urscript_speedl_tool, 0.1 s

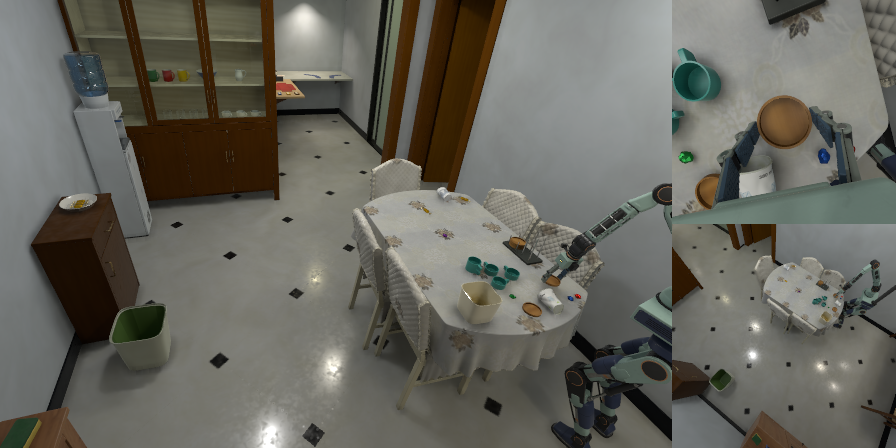R 1206 1193 1398, -5 98 20, 97 0 23, 87. Base. Camera 2031, 3 55 83, 100 -6 0

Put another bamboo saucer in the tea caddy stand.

speedl(in_tool([0.052, 0.001, -0.223, 0.00, 0.00, 0.00]), a=5)
rq_move(108)
set_base([0.000, 0.000, 0.00])
